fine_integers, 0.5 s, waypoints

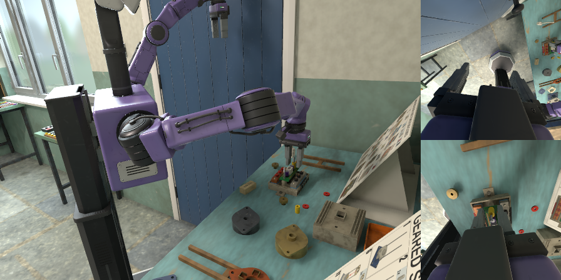R 578 -163 68, 0 0 -100, 57 -82 0, 30. L 509 300 503, 0 0 -100, 0 -100 0, 94. Base. Camera 25 -925 543, 29 88 -37, 94 -34 -8
57825,-16340,6797,-29960,-9413,35,2970,50868,29995,50301,-31411,6,-20,9400,0,0,0

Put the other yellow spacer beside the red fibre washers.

57836,-16352,6324,-29980,-9400,29,0,50850,29987,50307,-31410,7,-23,9400,-1,1,-4
